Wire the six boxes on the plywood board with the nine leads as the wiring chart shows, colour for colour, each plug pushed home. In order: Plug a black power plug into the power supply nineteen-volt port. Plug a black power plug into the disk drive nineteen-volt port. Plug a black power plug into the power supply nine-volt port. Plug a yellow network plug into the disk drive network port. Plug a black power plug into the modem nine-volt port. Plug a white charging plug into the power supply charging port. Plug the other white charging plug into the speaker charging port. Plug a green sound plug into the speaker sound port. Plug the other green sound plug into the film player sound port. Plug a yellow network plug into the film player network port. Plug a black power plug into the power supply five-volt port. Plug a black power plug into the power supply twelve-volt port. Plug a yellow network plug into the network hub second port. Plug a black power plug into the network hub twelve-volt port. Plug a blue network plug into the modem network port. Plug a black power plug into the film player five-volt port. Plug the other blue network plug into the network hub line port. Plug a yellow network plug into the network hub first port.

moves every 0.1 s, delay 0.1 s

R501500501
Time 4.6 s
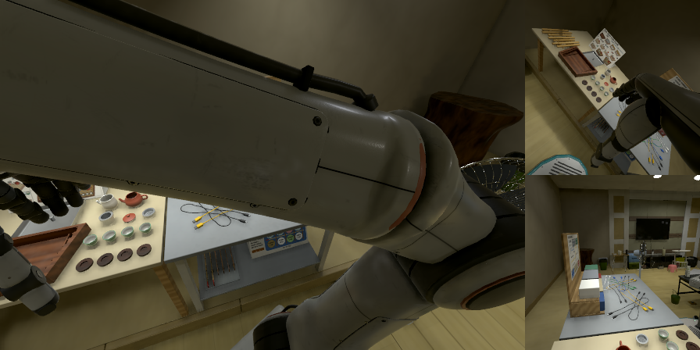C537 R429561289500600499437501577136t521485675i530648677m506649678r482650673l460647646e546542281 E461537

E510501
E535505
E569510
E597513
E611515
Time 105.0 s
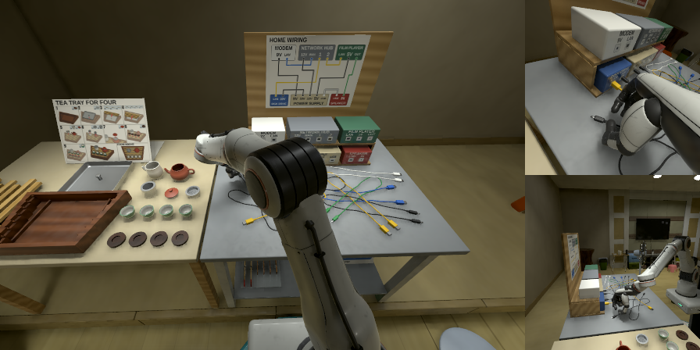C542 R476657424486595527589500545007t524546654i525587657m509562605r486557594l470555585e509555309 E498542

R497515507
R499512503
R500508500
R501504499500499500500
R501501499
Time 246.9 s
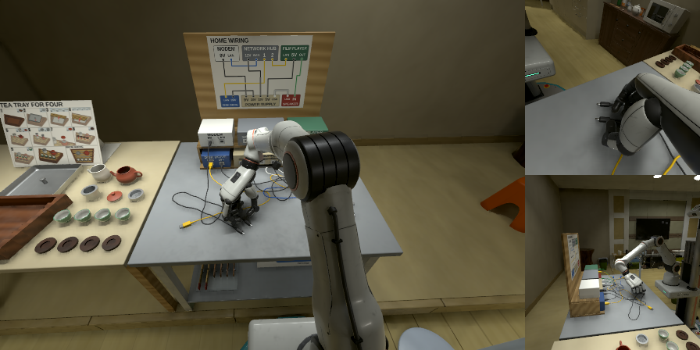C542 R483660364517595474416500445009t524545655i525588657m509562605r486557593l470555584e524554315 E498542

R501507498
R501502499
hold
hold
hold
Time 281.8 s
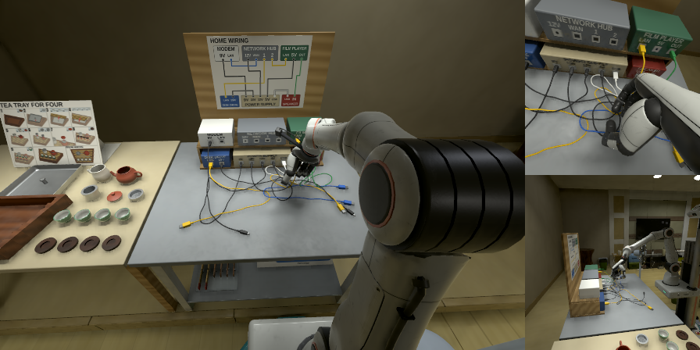C542 R522643400463591483525528593009t524545655i525589656m509562605r486557594l470555584e540537284 E498542

R520499497498481500500
R520499497499480500500
R519499497499481500500
R519499497499481500500
R519499497500481500500
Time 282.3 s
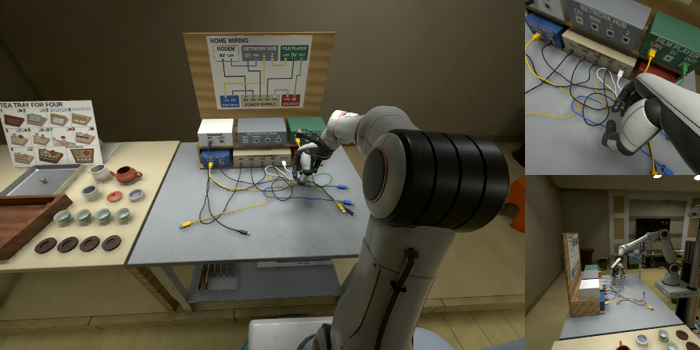C542 R533642398472591468490530595009t524545655i525589656m509562605r486557594l470555584e545539292 E498542

R519499497500481501500
R518499496500481501500
R518499496500481500500
R518499496500481500500
R519499496501480501500
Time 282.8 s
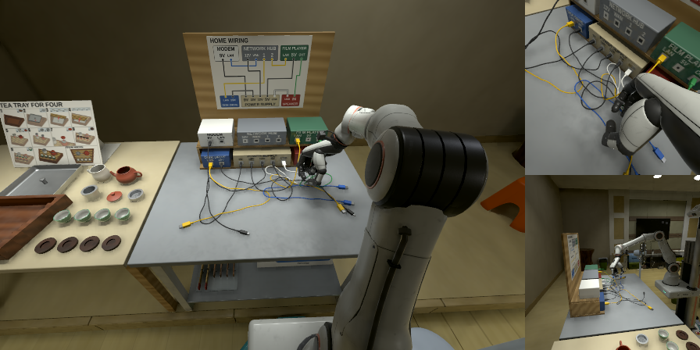C542 R545642397486591461454529584009t524545655i525589656m509562605r486557594l470555584e550544301 E498542

R519499496501480501500
R519498496501481501500
R519499495500481502500
R519499495500481502500
R518499496501481502500
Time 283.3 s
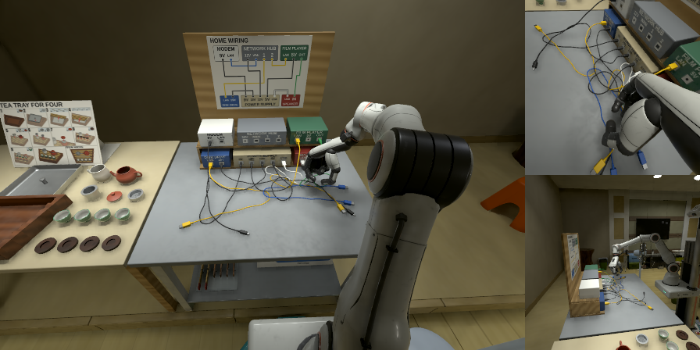C542 R555641395497592461428525565009t524545655i525589656m509562605r486557594l470555584e555548307 E498542

R518499496501481502500
R519500495500481502500
R518501495500481503500
R519502495500481503500
R518504495500482503500
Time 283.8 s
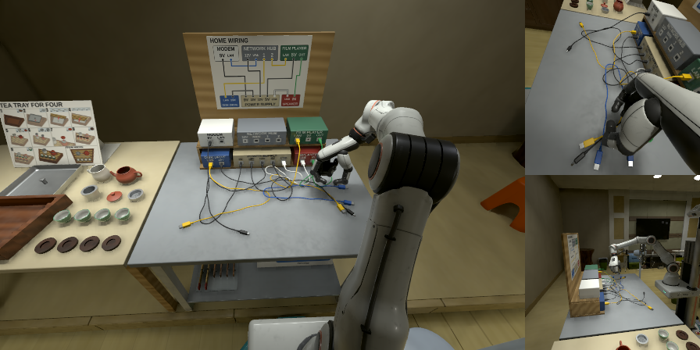C542 R565642393506593465409520535009t524545655i525589656m509562605r486557594l470555584e559554314 E498542

R517506495500481503500
R515510496499482503500
R512514497499484503500
R508517497499483503500
R504516497499483503500
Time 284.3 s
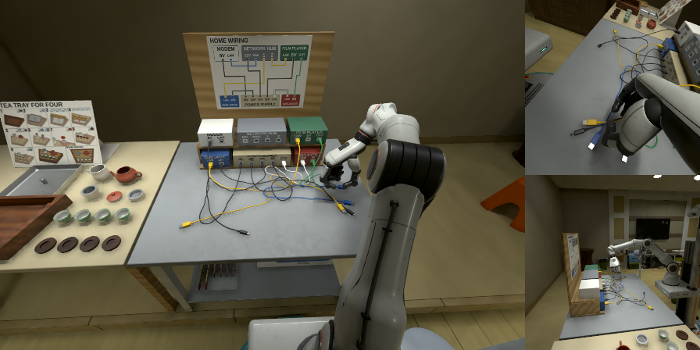C542 R575647392511595470401512500009t524545655i525589656m509562605r486557594l470555584e564564322 E498542

R501510498499489501500
R500503499
hold
hold
hold
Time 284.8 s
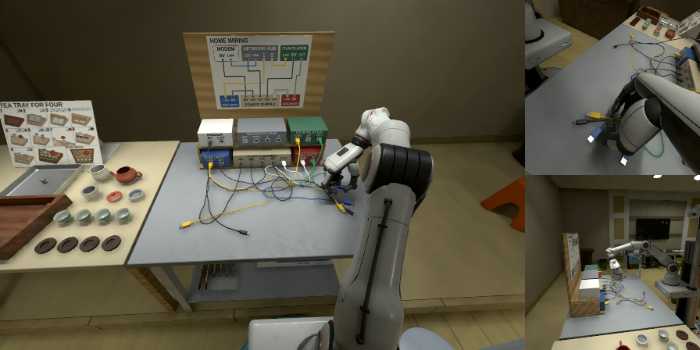C542 R576651391514595471401510487009t524545655i525589656m509562605r486557594l470555584e564566324 E498542

hold
R499500499
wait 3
R499503492500499500500
R499508485500498500500
R499512482500497500500
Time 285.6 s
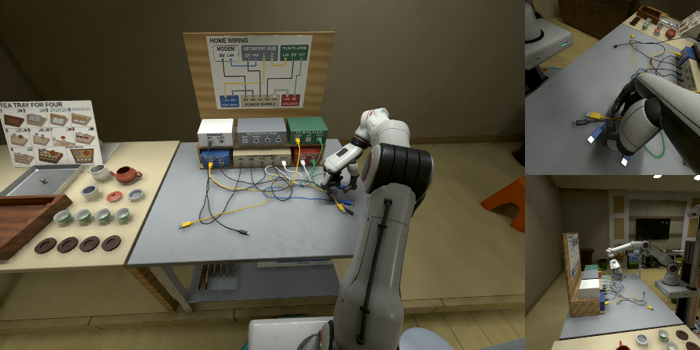C542 R575652390514595471401510486009t524545655i525589656m509562605r486557594l470555584e564566324 E498542

R500514484500497500500
R500515488
R499514493500499501500
R499511496
R500508498
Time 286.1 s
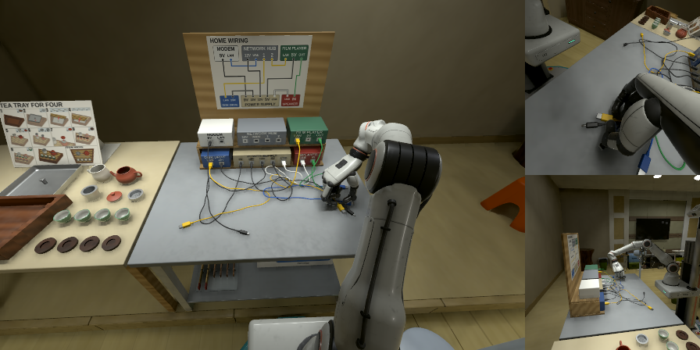C542 R575660383515595471402510482009t524545655i525589656m509562605r486557594l470555584e563563322 E498542

R500506499
R499504499
R498503498
R496503498
R494502498500500500500
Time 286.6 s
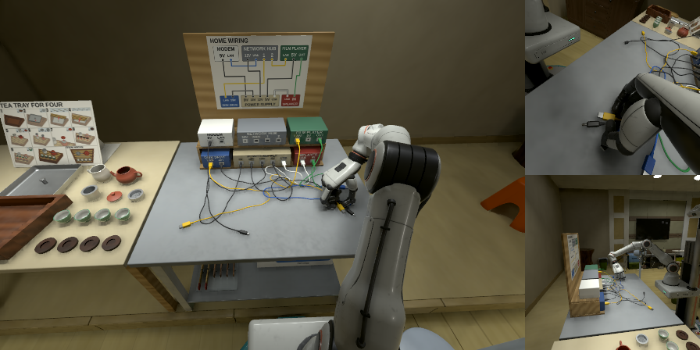C542 R575663383515595472402510483009t526545654i525589656m509562605r486557594l470555584e563563322 E498542

R493502497500501501500
R493502497499503504500t498500501
R493502496499504507500t498500501
R492503496499504508500
R491504495499503507500t498502500
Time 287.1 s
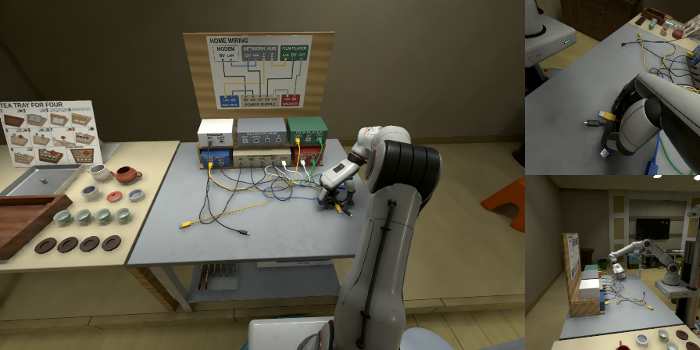C542 R572663382510595471401506486010t525544655i525588656m509562605r486557594l470555584e564563321 E498542

R493505496
Rt498504500
R497505498t498505500
hold
Rt498505500
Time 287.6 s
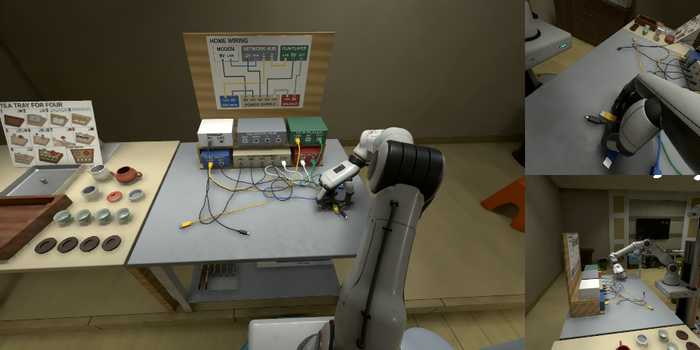C542 R569663381504595470401501489010t525543654i525588656m509562606r486557594l470555584e564563321 E498542

R498503498
R498501498t498504501
hold
R498500499
hold
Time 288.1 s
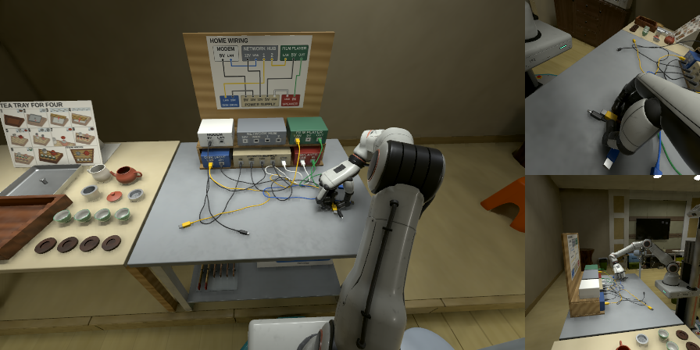C542 R569663381504595470401500489007t524546654i525588656m509562606r486557594l470555584e564563321 E498542

R498500498
Rt500499500i500495500
R499500499t501498500
Ri500495500
Ri501495500
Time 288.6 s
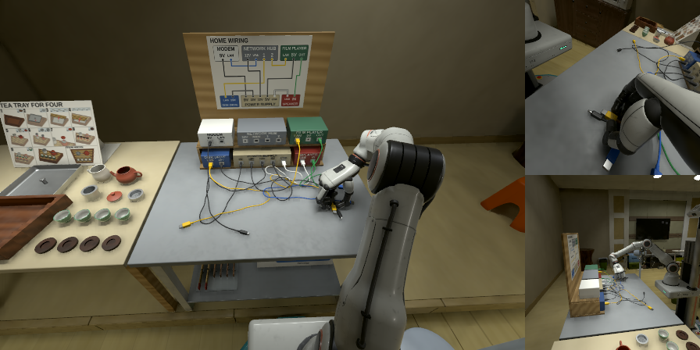C542 R569663381503595469401500489006t524546654i525584657m509562605r486557594l470555584e564563321 E498542

Ri500495500
Ri500495500
Rt500502500i500498499
Rt501505499i501496498m500500497r500500497l500501498
Rt501507498i501495497m500499495r500500496l501501496
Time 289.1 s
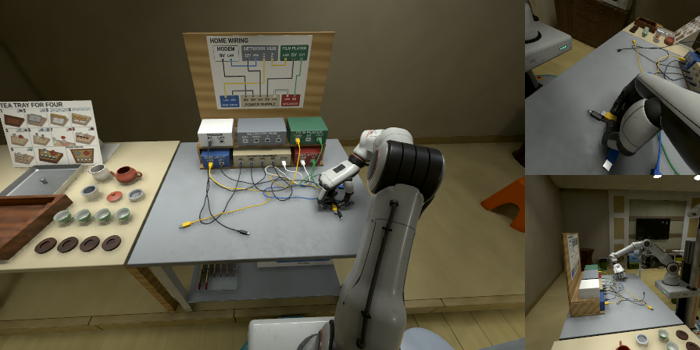C542 R569663381503595469401500489004t524546654i526581657m509562605r486557594l470555584e564563321 E498542

Rt501506499r500500496
Rm500500495r500500496l501501496
Rm500500495r500500496l501501497
Rr500500496l500501497
R499498499m500500496r500501496l500501497
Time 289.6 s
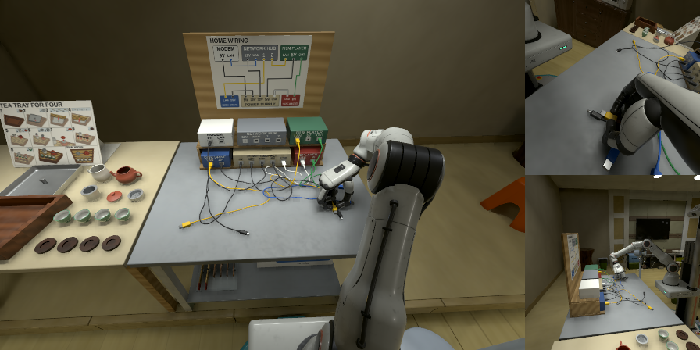C542 R569663381503595469401500489002t524547654i526580657m509561597r486557587l470557578e564563321 E498542

R497494499m500500496r499501496l500501497
R494491499
R488493499t501506498m500501496r499501496l500501497
R484499499
R487505499
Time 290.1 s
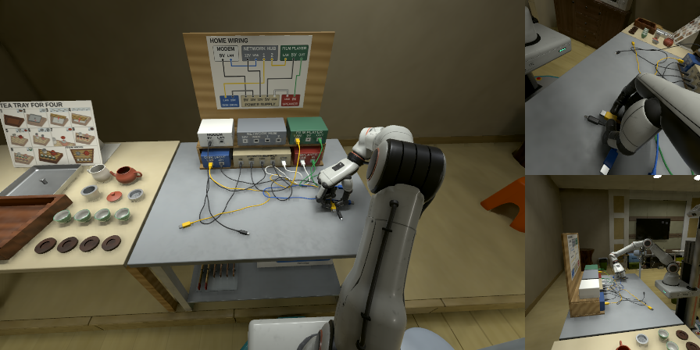C542 R565660381503595470401500489002t524547655i526580657m509562591r486558581l469559574e562561320 E498542

R493507500m500502498r500502499l500500499
hold
R499501499
hold
hold
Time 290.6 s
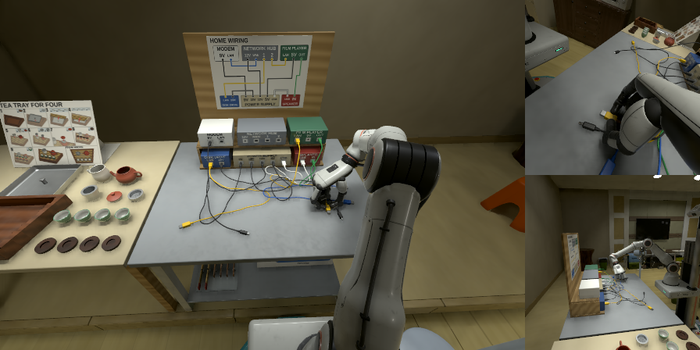C542 R563663381503595469401500489003t524548655i526580657m509564589r486560580l469559572e561561320 E498542

hold
hold
hold
Rt500505498r500501499
Rt500502499i500498499
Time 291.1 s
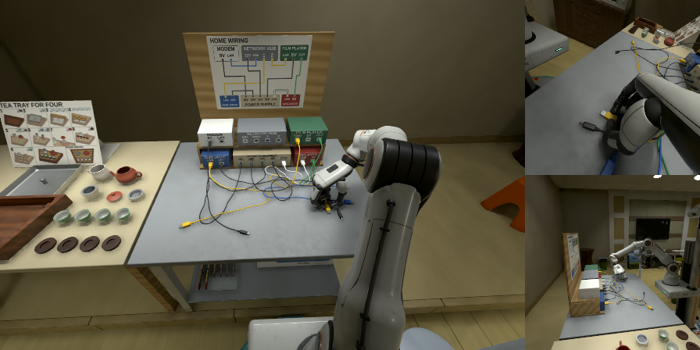C542 R563663381503595469401500489003t524548655i526580657m509564589r486560580l469559572e562561320 E498542

Rt500499500i500501500r500499500
Rr500499500
Rt500498500i500502500
Rt500498500i500502500
Rt500496500i499504500
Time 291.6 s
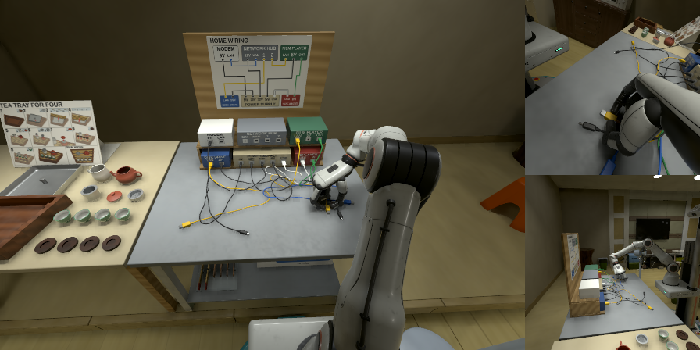C542 R563663381503595469401500489007t524545655i526583657m509564589r486560580l469559572e561561320 E498542

Ri499506500m500498507r500497504l501498505
Rm500497510r500498509
Rt500501500m500498512r500499507l501498508
Rt500502500m500500509r500500504
R501500500500505500500m500500503r500500503l500500504
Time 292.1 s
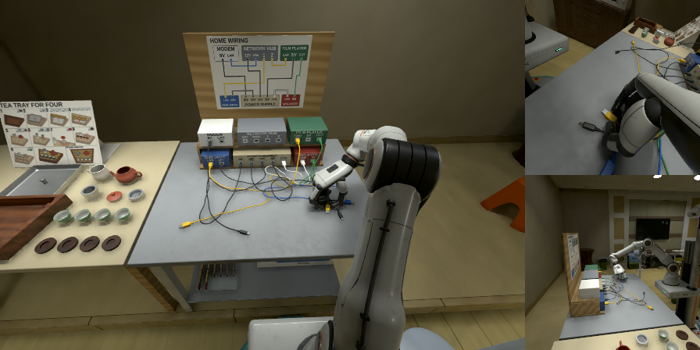C542 R563663381503595469401500489011t524543655i525589657m509561600r486558587l469556579e562561320 E498542

R501500501500511500500m500500503r500500503l500500502
R502500501500515500500t500501500i500499499r500500503l500500502
R501500501501516500500m499501503r500500503l501500502
R501500501501511501500r500500503
R501499500501505500500l501499501
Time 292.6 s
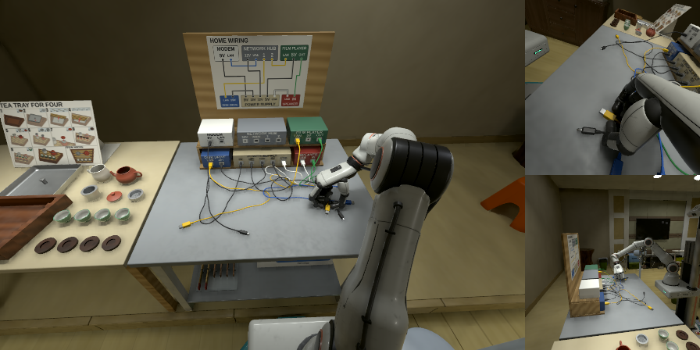C542 R563663382497595469401500511009t524545655i525589656m509562605r486557592l470556583e563559318 E498542

Rl500499501
hold
hold
hold
hold
R499500499
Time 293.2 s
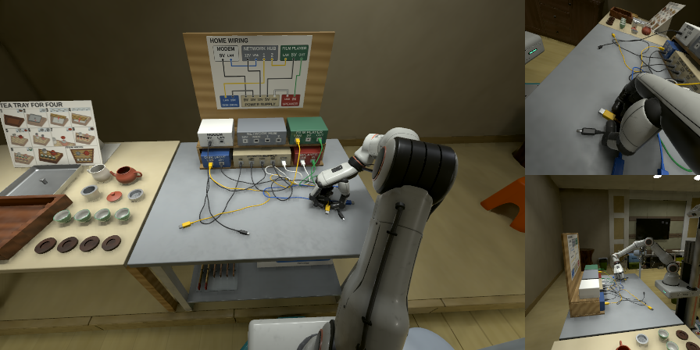C542 R563663382496595469401500513009t524545655i525589656m509562605r486557593l469555585e564558317 E498542

hold
R500500499
R500500499
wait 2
Rt500504500i500496500
hold
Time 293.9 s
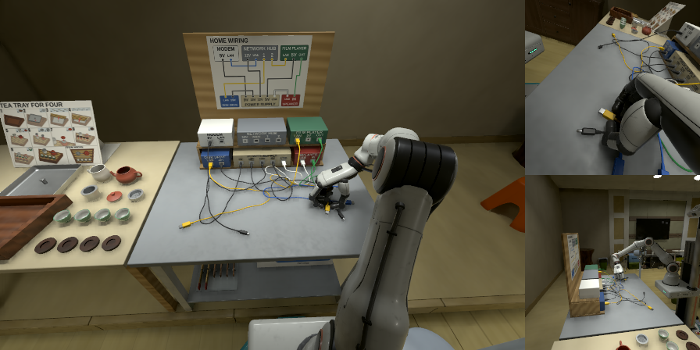C542 R563663382496595469401500513009t524545655i525589656m509562605r486557593l469555585e564558317 E498542

Rt500504500i501495500
Rt500503500i501495500
Ri501495500
Rt500499500i500499500
Rt500502498i500497498m500500498r500500498l501500498
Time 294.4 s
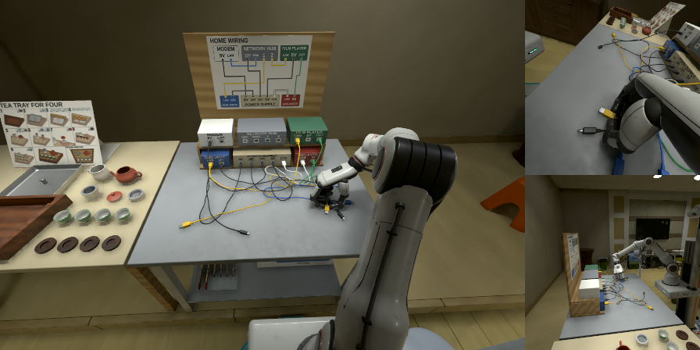C542 R563663382496595469401500513003t524549655i526584657m508562605r486557593l469555585e564558317 E498542

R500498499t500505498i500494497m500500495r500500496l501501496
R500492499t501508497i501492496r500500496
R500484499500501500500t501505498i501495498m500500495r500500496l501501496
R499478500500505500500t500503499i500498499m500500496r500500496l501501497
R497473501500509500500m500500496r500500496l500501497
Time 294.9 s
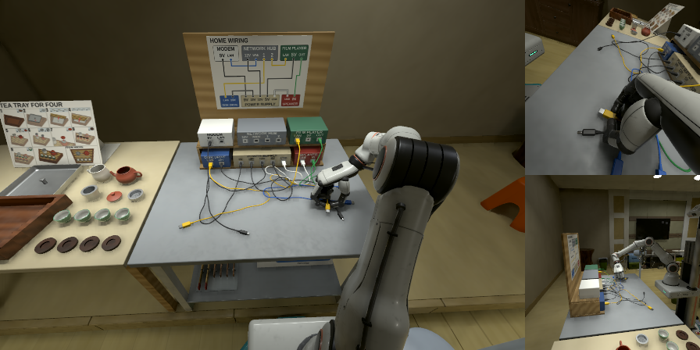C542 R563660382496595469401500513001t524549654i526582656m509562600r486557589l470556580e563557315 E498542

R494469503500514500500m500500496r499501496l500500497
R489468506500518501500t501503499i501496499m500500496r499501496l500501497
R484471509500518501500t501504499i501495498m500500496l500501497
R480477511500518500500t501505498m500501496r500501497l500501497
R477482513501519500500t501506498i501494497r500502497l500501498
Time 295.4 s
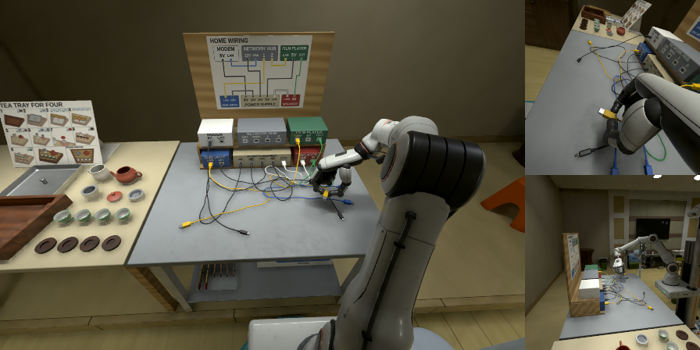C542 R558645385487595471408500539002t524549654i526582657m509562593r486558583l469558575e560549307 E498542

R476486513501519500500m500501497l500501498
R476489513501519500500t501507498i501493497r500502498
R476491512502519500500
R477492512502519500500t501507497
R478492511502519500500
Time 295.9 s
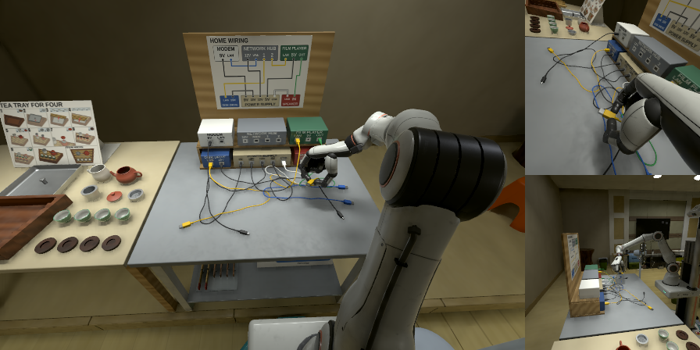C542 R545638392478595476427501569002t524550654i526582657m509564589r486560580l469559572e553543297 E498542

R479493511502519500500
R481493512502519500500
R482493512501519499500
R484494512501519499500
R485495512502519500500
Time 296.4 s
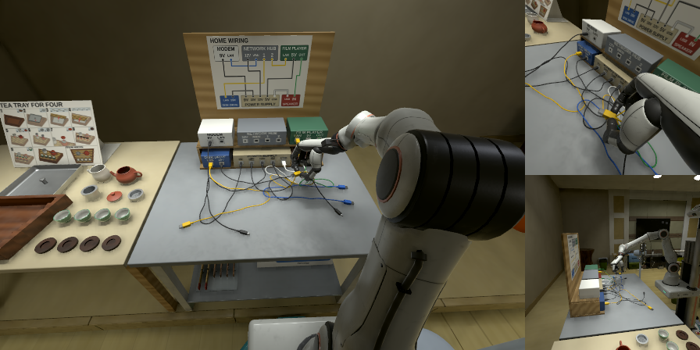C542 R532634401471595486459501591001t524550654i526582657m509564589r486561579l469559572e546538287 E498542

R487495513502519500500
R488495513502519499500
R489496513501519499500
R490496512501519499500
R492497511501518499500
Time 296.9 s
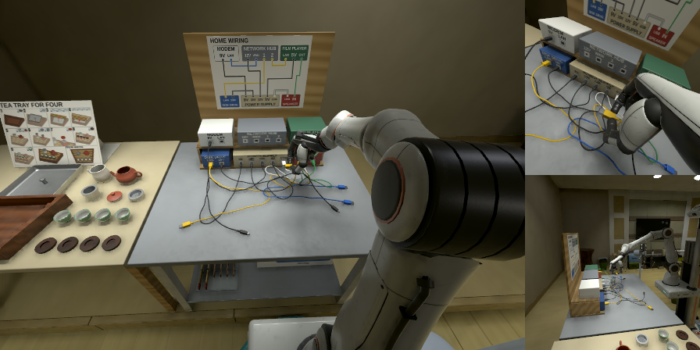C542 R526632408468595496490501600001t524550654i526582657m509564589r486561579l469559572e542536282 E498542

R492497511501518499500
R493497511501518499500
R494497510501517499500
R495498509501516499500
R496498508501515499500
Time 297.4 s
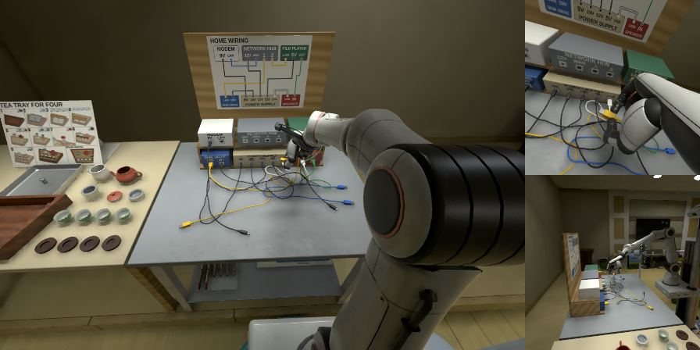C542 R522631414469595507524501597001t524550654i526582657m509564589r486561579l469559572e540536280 E498542

R496498507501515499500
R496498507500516499500
R496499508500517499500
R497499508500518499500
R498499507500518499500
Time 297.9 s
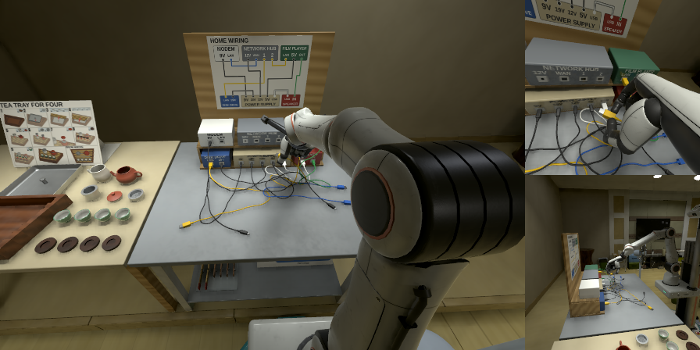C542 R520631420473595517555501583001t524550654i526582657m509564589r486561579l469559572e536536282 E498542

R498499507500519499500
R498499506500519499500
R498500505500519498500
R498500505500519499500
R498500504499518499500
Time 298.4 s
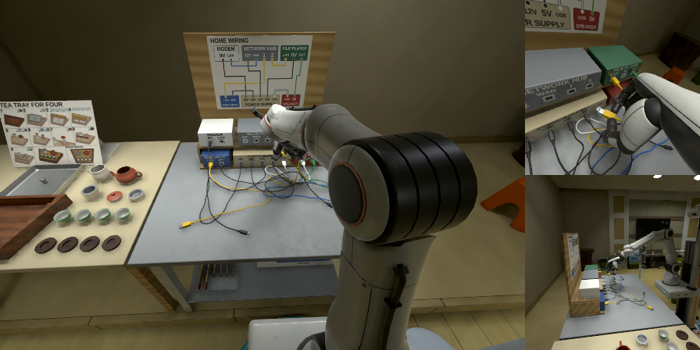C542 R520630423480595525579500561001t524550654i526582657m509564589r486561579l469559572e533538288 E498542

R499499503499519499500
R498500503499519499500
R499500503499518499500
R499500503500519499500
R499500502500519500500
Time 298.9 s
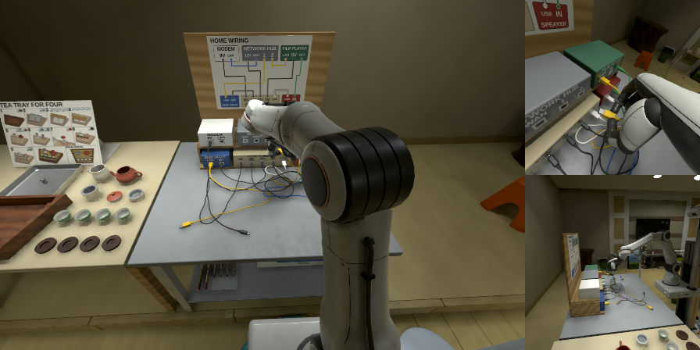C542 R519630426490595530595501530001t524550654i526582657m509564589r486561579l469559572e527543298 E498542

R498500504499516500500
R500500509499510499500
R500501510499505499500
hold
Rt502505498
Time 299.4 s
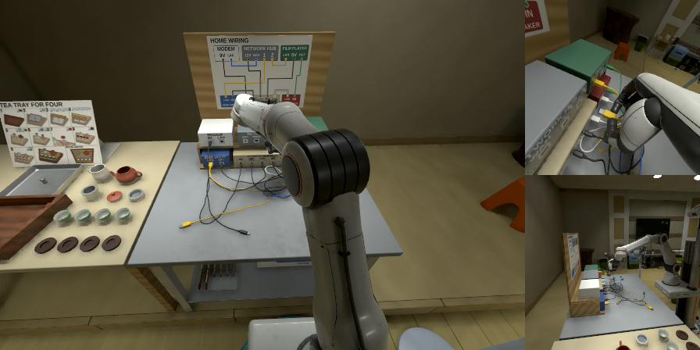C542 R519630430498595531600500506001t524550654i526582657m509564589r486561579l469559572e522550308 E498542

R501498499i501494497
Rt502502499i501496498r499501500
Rm500500501r499500501l501500501
Rm500500502l501499502
R501499500m500500503r500499502
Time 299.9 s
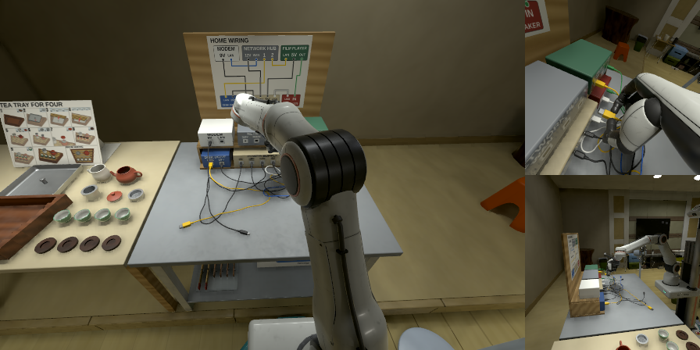C542 R519630430498595531600500506002t524549654i526582657m509563590r485561580l469559573e522550308 E498542

hold
hold
hold
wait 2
R501499505498501500500
R500499512497501499500
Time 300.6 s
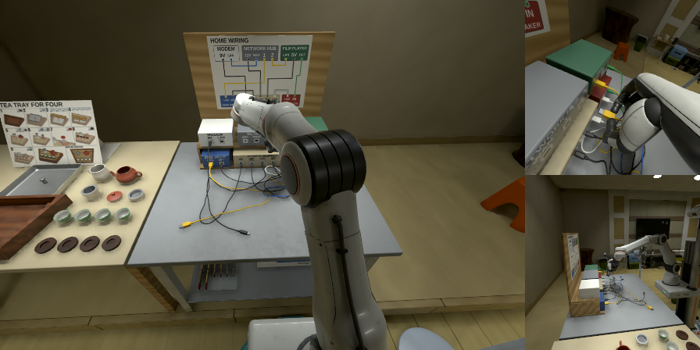C542 R519630430498595531600500506002t525549654i526582657m509563592r486560582l469558574e522551310 E498542

R500500517495501498500t500504499
R499499517495502498500
R500499514497502499500t501504499
R500499511498501499500m500500499r500501499
R501499508t502505498i501495497m500500498l500501499
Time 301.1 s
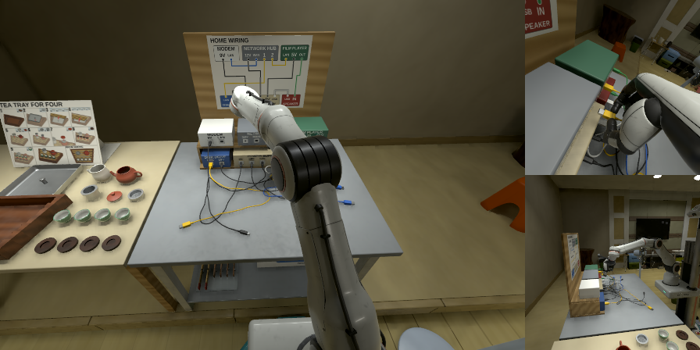C542 R519630437501597523600498503002t524549654i526582657m509563592r486560582l469558574e519559319 E498542

R500499505t501504499i500495498r500501498
R500499503t501503499i500497498r500500499
R501498503m500500501l501499500
R501499502m500500502r500500501l501499501
hold
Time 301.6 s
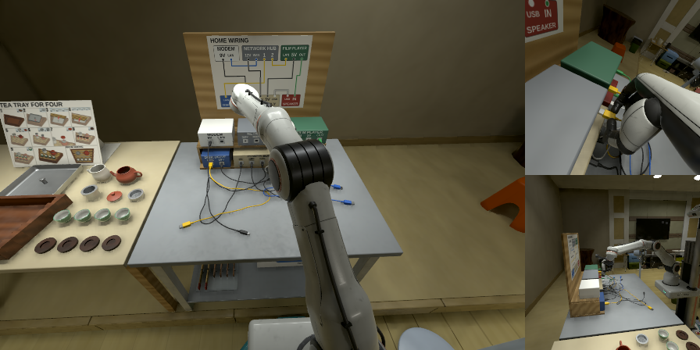C542 R519630441502597522600497503002t524549654i526582656m509563590r486560581l469559573e518563323 E498542

hold
hold
hold
Rt501504499r500500501
Ri501495498m500500499r499500500
Rr499500498l500501499
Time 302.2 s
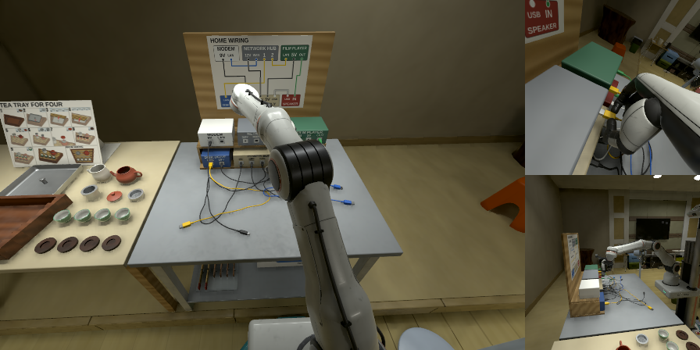C542 R519630441502597523600497503002t524549654i526583656m509563592r486560582l469558574e518563323 E498542

R500499500t501504498m500500498r500501498
R500499501t501505498r500501498l500501498
R500499502
R501498503m500501499
R501499503t502506498i501494497
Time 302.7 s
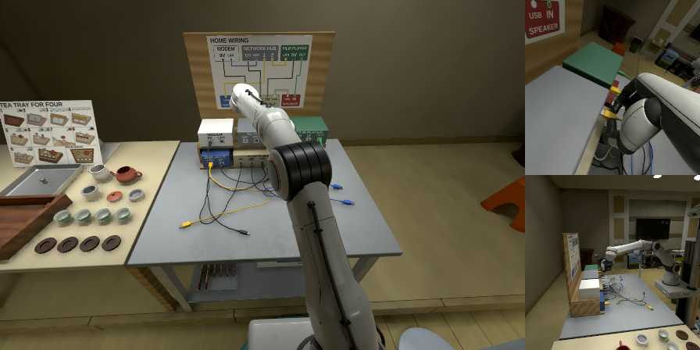C542 R518630442502597523600497503002t524550654i526582656m509564590r486561580l468560572e518565324 E498542

R500499503t502507498i501493497
R500498504t502508497i501492496
R500498504t503509497i502491496
Rt503510496i502490495
hold
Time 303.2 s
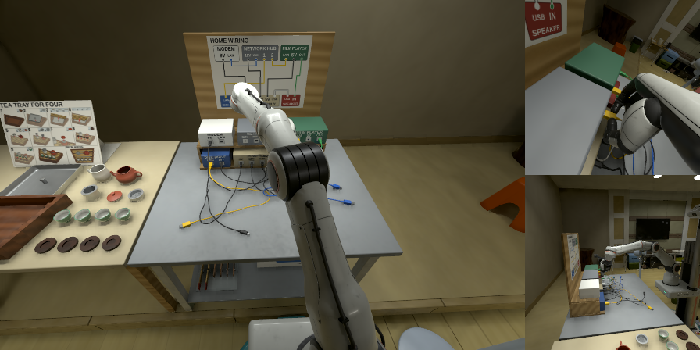C542 R518630444502597523600497503001t523551654i526582656m509564589r486561580l468560572e518566326 E498542

hold
R501499501
hold
Rt502506498i501494497
R503499502t500501500i500499500
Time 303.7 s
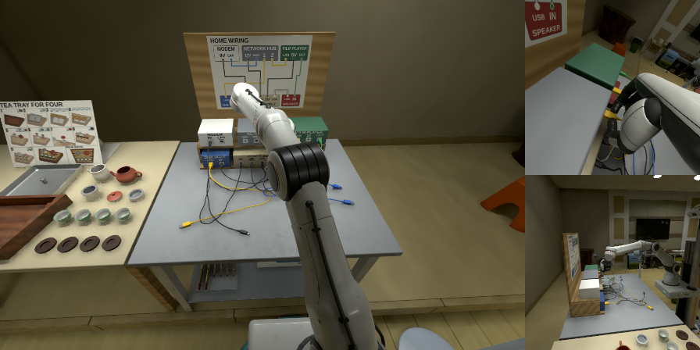C542 R518630444502597523600497503001t523551654i526582656m509564589r486561580l468560572e518566325 E498542

R504499503t500499500i500501500
R503498502t501498500i500501500
R502498497501500500500t501498500i500502500
R502499492503501501500i500502500
R501499488505502502500
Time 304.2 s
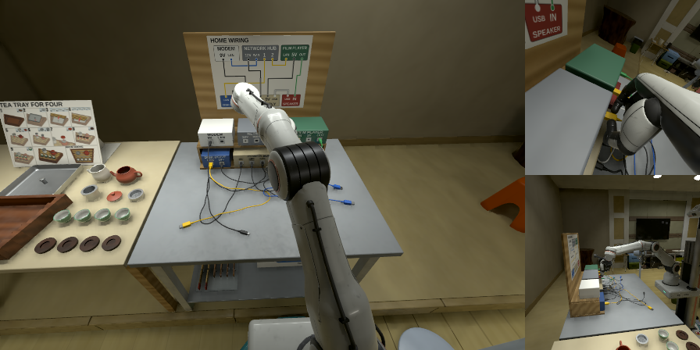C542 R519630444502597524600497503006t523547655i525584657m509564589r486561580l468560572e518566325 E498542

R501500486506502502500t500500499
R501500487505502502500
Ri500501500m500498506r500500504l500500503
Rt501500500m500499508r500499506l501497507
Rm500500508r501495507l502495506
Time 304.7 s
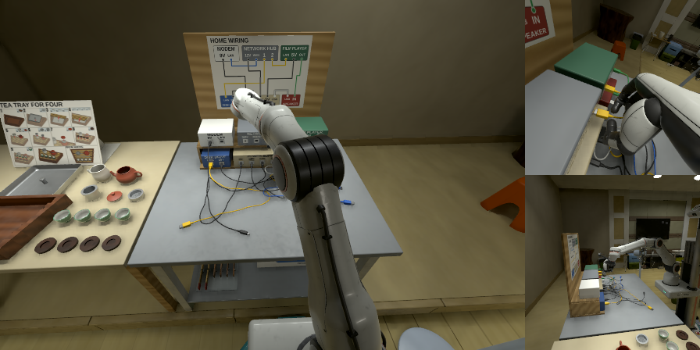C542 R519631439500595531600500500006t523547654i525586657m509563593r486561582l468559574e520557318 E498542

R501499499500500500500t501504501i500495500m500499511r500497511l502497509
Rt500505501r500498508
Ri500495500
Rt500504500i500495500
Ri501495500
